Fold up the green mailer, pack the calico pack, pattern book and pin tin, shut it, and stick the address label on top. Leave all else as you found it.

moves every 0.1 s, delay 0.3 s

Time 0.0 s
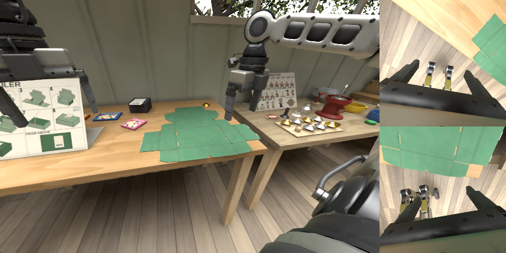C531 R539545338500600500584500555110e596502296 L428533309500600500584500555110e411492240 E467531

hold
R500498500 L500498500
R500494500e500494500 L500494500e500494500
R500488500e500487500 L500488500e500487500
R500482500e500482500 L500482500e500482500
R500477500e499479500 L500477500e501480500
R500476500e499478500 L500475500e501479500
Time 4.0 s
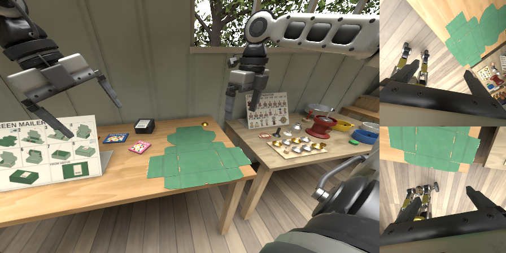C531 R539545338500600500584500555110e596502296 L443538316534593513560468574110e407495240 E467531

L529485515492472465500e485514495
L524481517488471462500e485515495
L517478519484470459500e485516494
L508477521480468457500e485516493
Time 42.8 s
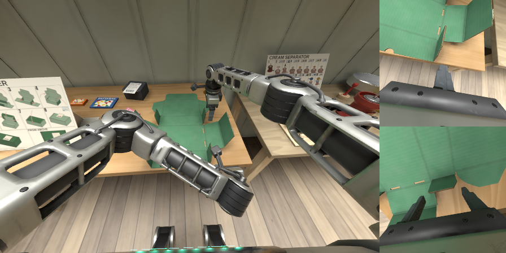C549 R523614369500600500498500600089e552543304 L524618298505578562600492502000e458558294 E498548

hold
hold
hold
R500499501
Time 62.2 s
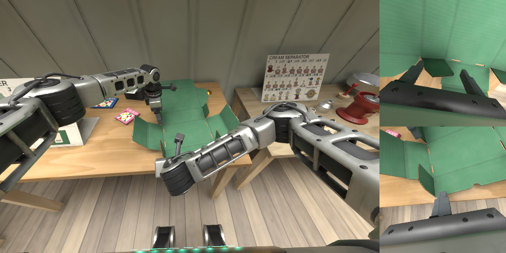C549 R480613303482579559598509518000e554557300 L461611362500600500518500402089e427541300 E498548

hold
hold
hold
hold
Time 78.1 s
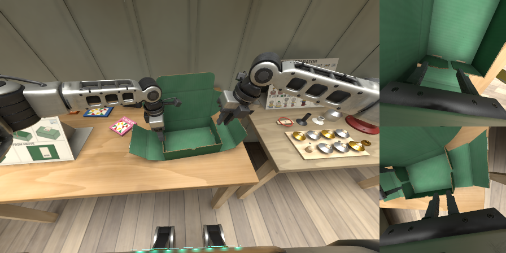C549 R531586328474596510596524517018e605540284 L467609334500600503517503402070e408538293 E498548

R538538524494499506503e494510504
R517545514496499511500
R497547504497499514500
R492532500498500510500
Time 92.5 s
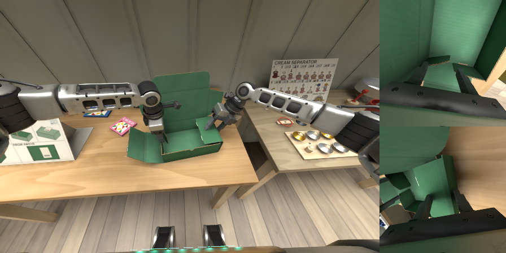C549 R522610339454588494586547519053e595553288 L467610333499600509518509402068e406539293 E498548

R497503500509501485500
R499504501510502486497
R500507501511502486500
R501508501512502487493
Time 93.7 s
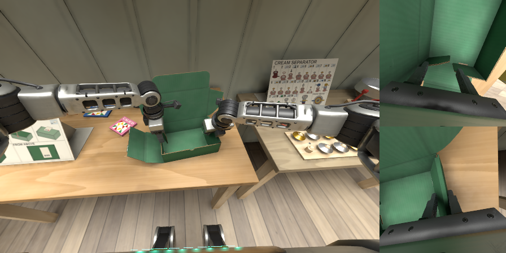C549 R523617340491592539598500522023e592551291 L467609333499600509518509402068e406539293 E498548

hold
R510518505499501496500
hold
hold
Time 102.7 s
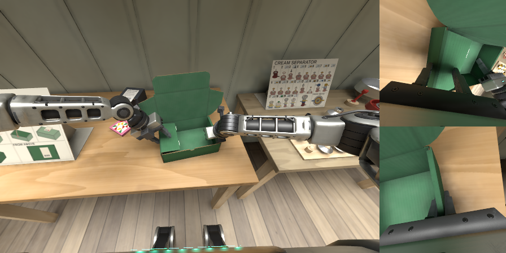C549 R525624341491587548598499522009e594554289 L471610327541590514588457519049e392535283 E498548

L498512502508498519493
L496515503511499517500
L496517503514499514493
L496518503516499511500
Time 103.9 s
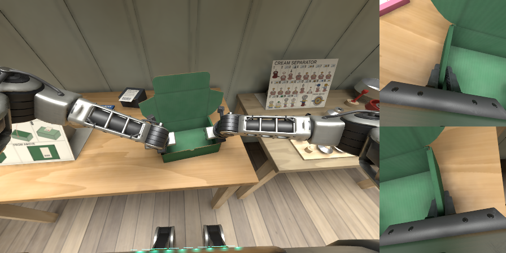C549 R525624341491587548598499522009e594554289 L467621329488586549598501522016e414534296 E498548

hold
hold
L497501500499499501496
hold
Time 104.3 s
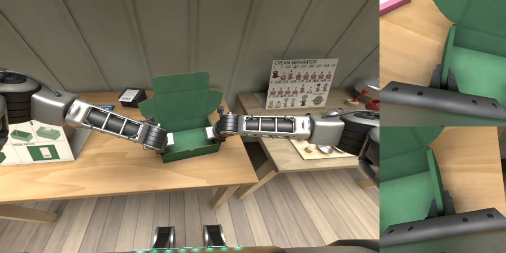C549 R525624341490588547597499522009e593554289 L466622328488587549598501521011e413534296 E498548

L497501500499500502497
hold
hold
hold
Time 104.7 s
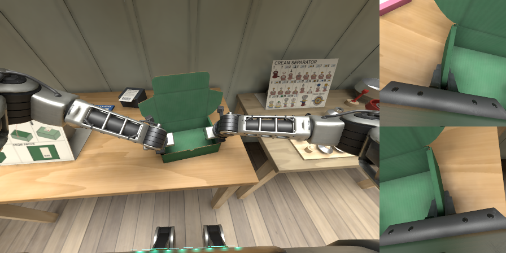C549 R525624341490588547597499522009e593554289 L466622328488587548598501522009e412534296 E498548

hold
hold
L496500500
hold
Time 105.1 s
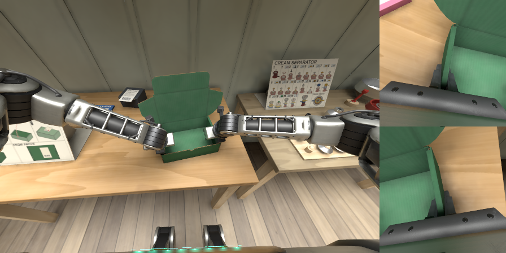C549 R525624341490588547597499522009e593554289 L466622328488587548598501522009e413534296 E498548

hold
L497502500
L498504500
L498509500
L498516500
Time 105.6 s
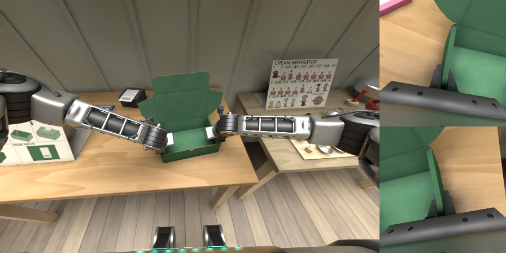C549 R524624341490588547597499522009e593554289 L466622328488587548598502522009e412534296 E498548

L498522499
L498526499497500501505
L498526499
hold
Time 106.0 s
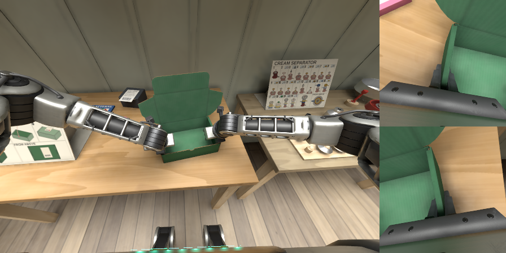C549 R525624342490588547597499522009e593554290 L466623329488586549597501522009e413536296 E498548

L497520501
hold
hold
hold
R501505502502500499514 L498511501502501502515e506504502
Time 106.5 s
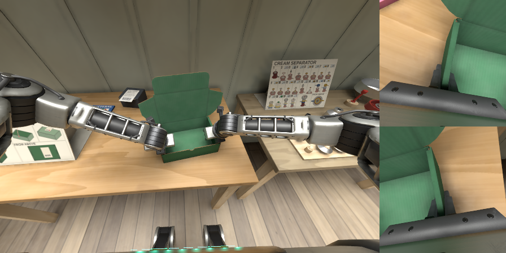C549 R524624342490588547597499522009e593554290 L466624328488588546597501522009e413536296 E498548

R500498502502500499517 L499501502502501502517
R500482503 L499482502
R499463503 L499461503
R500452500e503489501 L497450501e490467496
R505453496e510476500 L490453500501499501509e486467492
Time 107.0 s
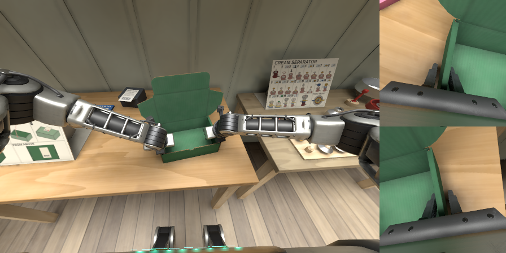C549 R525623341491588547597498522026e593554289 L466623327488588545598502522026e413535296 E498548

R519462487e522472491 L469469501499496500500e471477482
R534469477e535477476 L447485502498494499509e457488471
R543477469 L437496501498493499500e453495464
R548482467 L436500501498492499510e455501460
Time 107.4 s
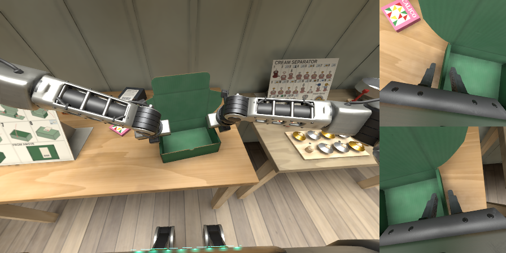C549 R526603340491587549597497522026e597546289 L462603328487587547597503523035e408523293 E498548

R549485466 L436501501498492499500e458509456
R545486468 L436501504497491499515e465515457
R528491480 L443503513496487498500e481509474
R510498493 L452506524496483497514
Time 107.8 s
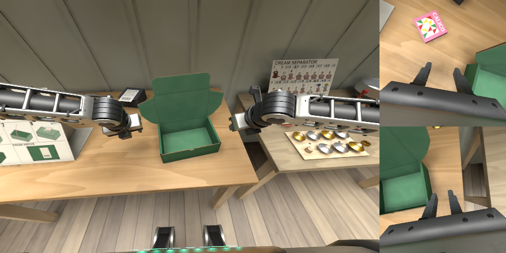C549 R545593327491587549597497522026e613538274 L435601328483589542594502533054e388520278 E498548

L467509532495481497500
L482510536495480496513
L493509538495480496500
L497509539496480496514
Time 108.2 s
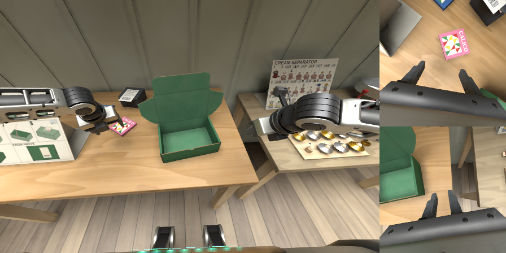C549 R555589320491587549597497522026e623534258 L412603336479592533585501553083e379524267 E498548

L499510540496480495500e535510535
R500500500 L499509537496482495500
L500505523498489498500
hold
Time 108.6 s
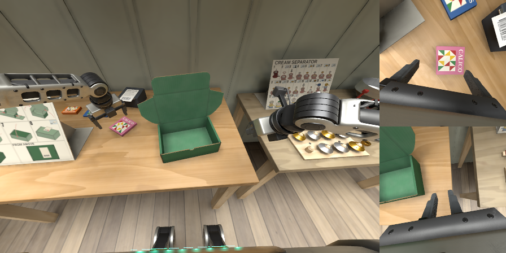C549 R555590320491587549597497522026e623534258 L408607352477596519565500576110e389527280 E498548

hold
L500500500
L500500501500500500500
hold
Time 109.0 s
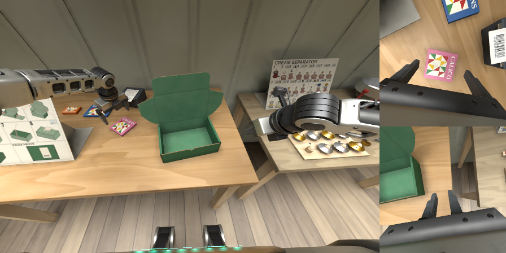C549 R555590320491587549597497522026e623534258 L408609360478597513554501584110e400531289 E498548

R501500500
hold
hold
hold
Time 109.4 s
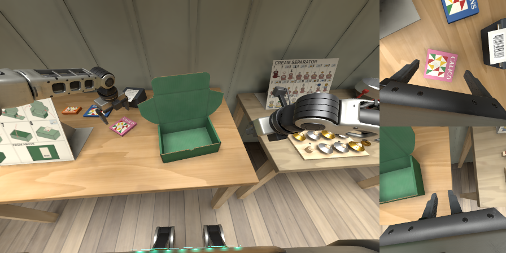C549 R555590320491587549597497522026e623534258 L408609360478597513554501584110e400531289 E498548

L502516497501499500500
L504531495501498500500
R500500500 L503532496501498500500
L501525499
L500521500
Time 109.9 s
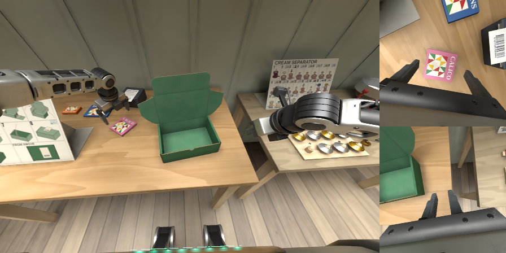C549 R555590320491587549597497522026e623534258 L408611360478597513554500584110e400532289 E498548

L500519500
L500511500
hold
L500500500
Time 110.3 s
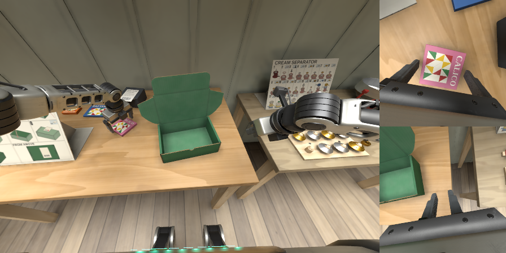C549 R555590320491587549597497522026e623534258 L409623359478597514552500585110e402539289 E498548

L500500500500500500491
hold
hold
hold
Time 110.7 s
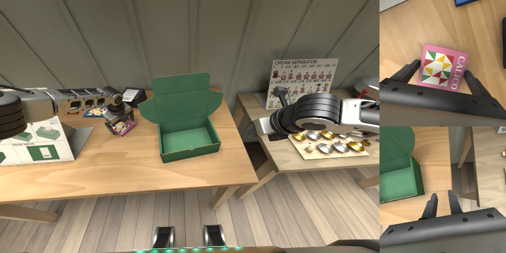C549 R555590320491587549597497522026e623534258 L409626359478597514552500585110e403540290 E498548

L500500500500500500491
hold
hold
hold
L500485499500500500492e496488500
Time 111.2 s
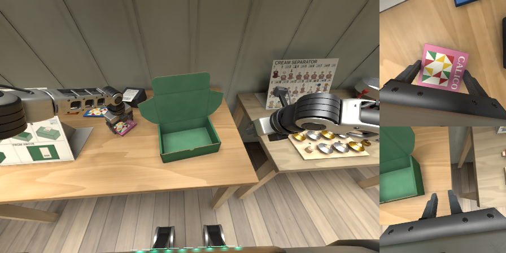C549 R555590320491587549597497522026e623534258 L409626359478597514552500585099e403540290 E498548

L501470499e491480497
L502463499e491478497
L502464496499501500500
L504465485499507500500
L507468470500515500500
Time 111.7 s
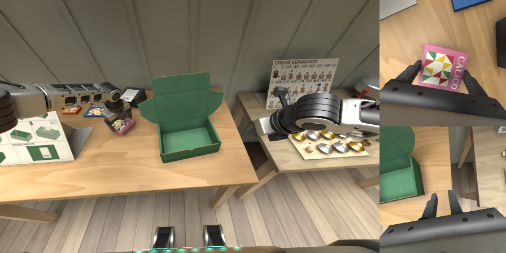C549 R555590320491587549597497522026e623534258 L409620359478597514552499585098e401536289 E498548

L509473456500523500500
L512478447500527500500e464484459
L521481445499527500500
L530483447499525500500
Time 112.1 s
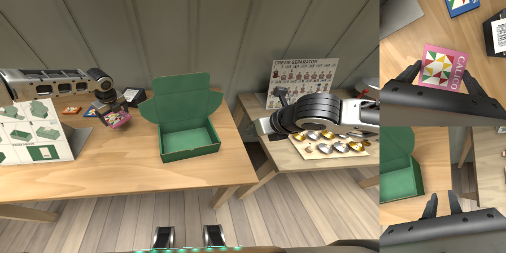C549 R555590320491587549597497522026e623534258 L411605352480596517562500579098e392526282 E498548

R500500500 L539487453499521500500
L545490457499518500500
L550492461499515500500e507492510
L553493463500513499500e514490519
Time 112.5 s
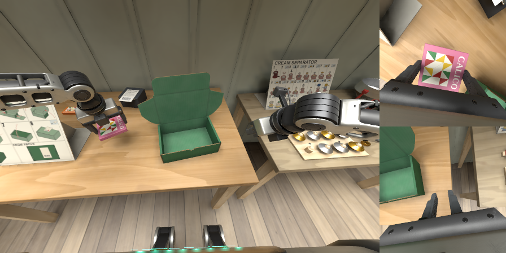C549 R555590320491587549597497522026e623534258 L420596329487596523587500549098e379522267 E498548

L554493463499513500500
L550493466499512500500
L531497479499507499500
L511500493
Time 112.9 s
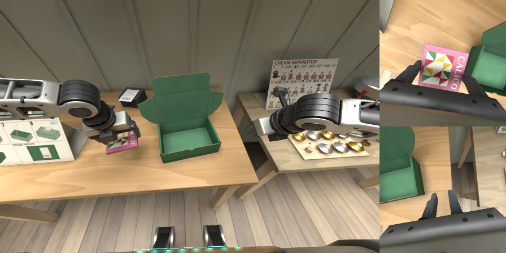C549 R555590320491587549597497522026e623534258 L441592311493596526596500527098e381519269 E498548

L501500499
L500500500500500500500
B499500501
B494500509
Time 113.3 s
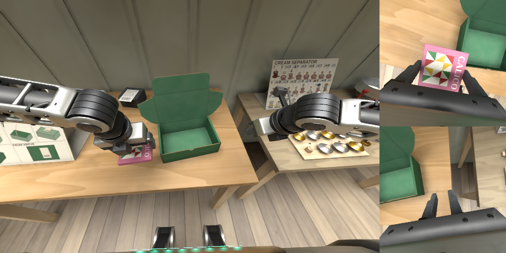C549 R555590320491587549597497522026e623534258 L455590302496597525599500516098e388517277 E498548

B486500521
B483500526
B488500518
hold
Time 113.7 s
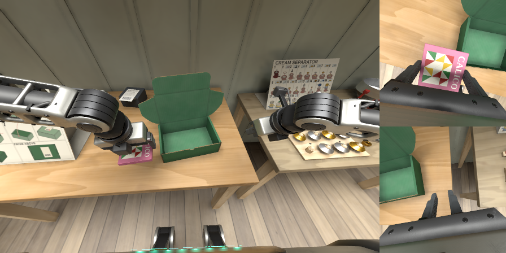C549 R555590320491587549597497522026e623534258 L455590302496597525599500516098e388517277 E498548

hold
hold
hold
hold
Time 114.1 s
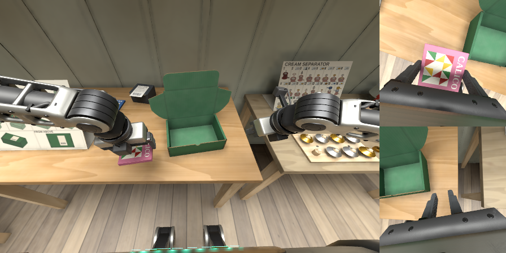C549 R555590320491587549597497522026e623534258 L455590302496597526599500516098e388517278 E498548

hold
L519504515
L538509530
L547511536
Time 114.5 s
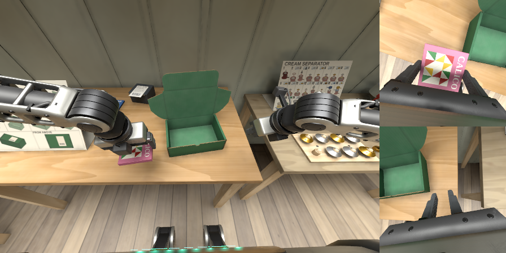C549 R555590320491587549597497522026e623534258 L455590302496597525599500516098e388517277 E498548

L545510535e548505531
L541509531
L538508529
L535508527
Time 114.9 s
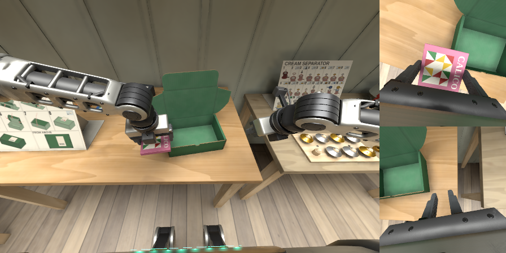C549 R555590320491587549597497522026e623534258 L470594314496597525599500516098e402519289 E498548

L532507525
L530507524
L530507524
L530506524e535507506
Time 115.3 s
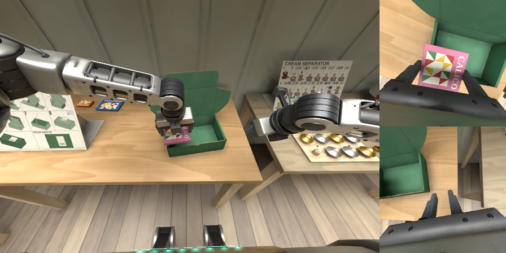C549 R555590320491587549597497522026e623534258 L486598326496597525599500516098e419522298 E498548

L528506521
L517503513501500500500
L505501505
hold
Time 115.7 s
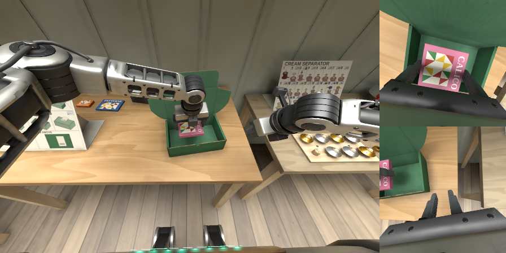C549 R555590320491587549597497522026e623534258 L499601336496597525599500516098e434526301 E498548

hold
hold
hold
L500500501
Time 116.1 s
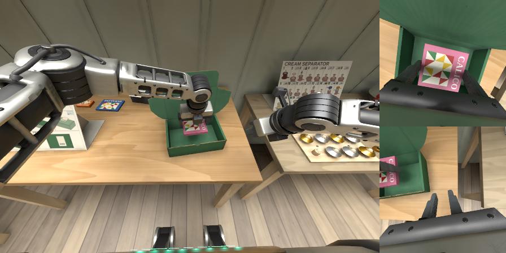C549 R555590320491587549597497522026e623534258 L502601339496597526599500516098e439528302 E498548

hold
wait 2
L500514501
L500528502
L499535501
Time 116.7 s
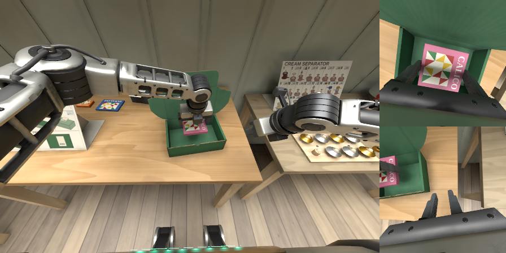C549 R555590320491587549597497522026e623534258 L502602339496597526599500516098e439528302 E498548

L500534500e506518499
L500532500e508516499
L500529500
L500522500
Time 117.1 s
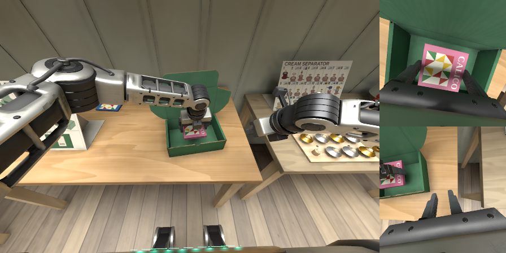C549 R555590320491587549597497522026e623534258 L502611339496597525599500516098e441534302 E498548

L500515500500500500510
L500507500500500500508
hold
hold
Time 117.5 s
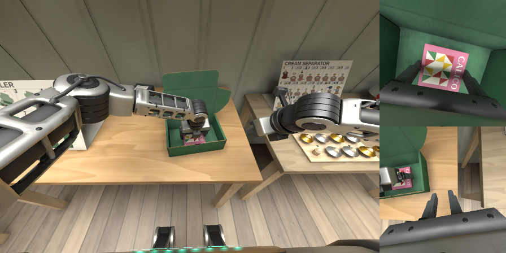C549 R555589320491587549597497522026e623534258 L502624339496597526599500516098e444541301 E498548

hold
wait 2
R505479500 L500485500
R509459500 L500468500
R507451499 L499453500e490472503
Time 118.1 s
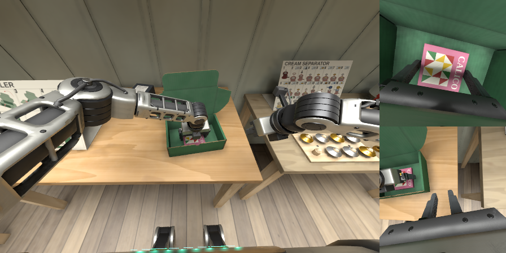C549 R555589320491587549597497522026e623534258 L502625340496597526599500516106e444542301 E498548

R502451500 L495447497499502501500e486466502
R494452502 L480451489495509501500
R488456502 L464461478491517502500
R490473501 L451469472488523503500
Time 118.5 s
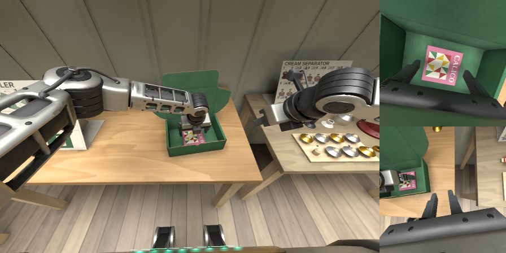C549 R558575320491587549597498522026e624530255 L502613339496597526599500516106e441535302 E498548

R497491500 L446474469487526504500e447482484
L445476467486527504500e450484480
L444476466486527504503e452487476
L442476467486526504500e455490473
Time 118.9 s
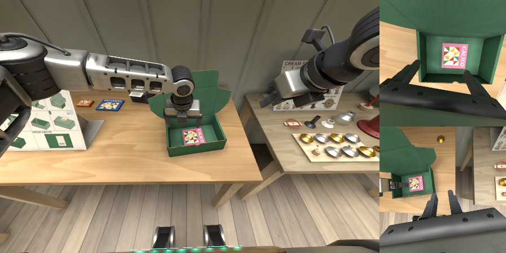C549 R555558320491587549597497522026e622525260 L488595331498599516600503493106e424523299 E498548

L442476467487526506500e461490472
L442476468488527508500e467490472
L441476469489527510500
L440475469490526511500
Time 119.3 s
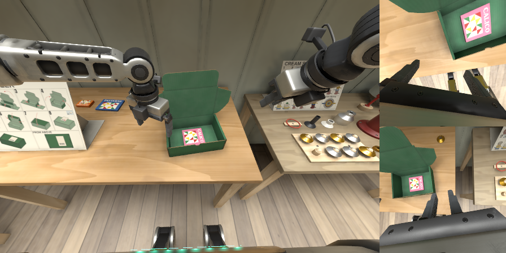C549 R555558320491587549597497522026e622525260 L464584317495600498589503454109e402517289 E498548

L439475469491526512500
L439474470492527513500e475489461
L441475472492526513500e478485458
L450478476493522511500e481493461
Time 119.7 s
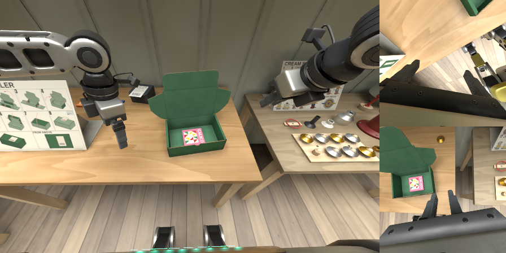C549 R555558320491587549597497522026e622525260 L439573303479597488564504423109e387514275 E498548

L458482480494518509500e484499464
L463484483495516508500e487499465
L475489489497511506500e492498476
L490496495498505503500
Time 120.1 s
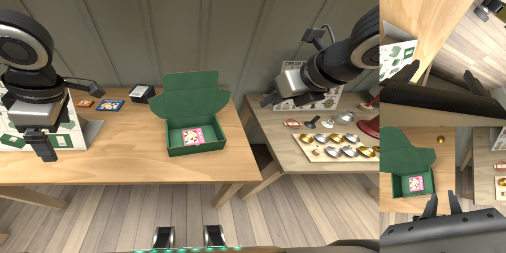C549 R555558321491587549597497522026e622525260 L414562292459591490530503405109e377510257 E498548

hold
hold
hold
B508500500
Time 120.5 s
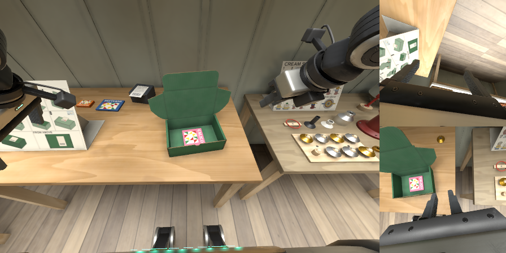C549 R555558321491587549597497522026e622525260 L404558286451587494514500401109e373510247 E498548

B522500500
B535500500
B539500500
B531500500
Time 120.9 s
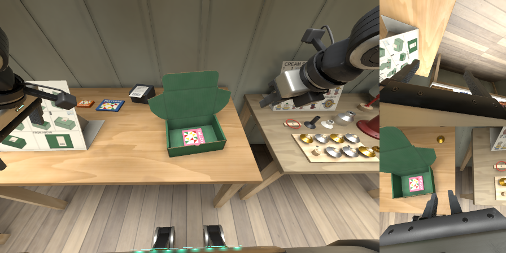C549 R555558321491587549597497522026e622526261 L404558286450587493514500401109e373510248 E498548

B515500500
B503500499
B499500497
B500500495
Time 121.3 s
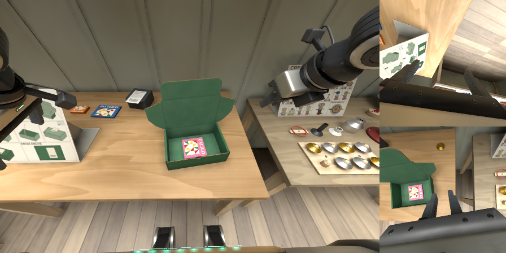C549 R555558320491587549597497522026e622525259 L404558286450587493514500401109e373510246 E498548

B502500492
B504500490
B505500489
B505500487
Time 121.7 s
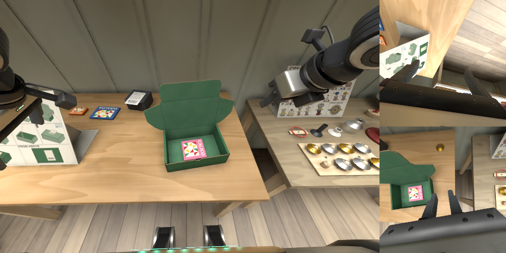C549 R555558320491587549597497522026e622525260 L404558286450587493514500401109e373510247 E498548

B505500485
B506500484
B506500484
B506500484
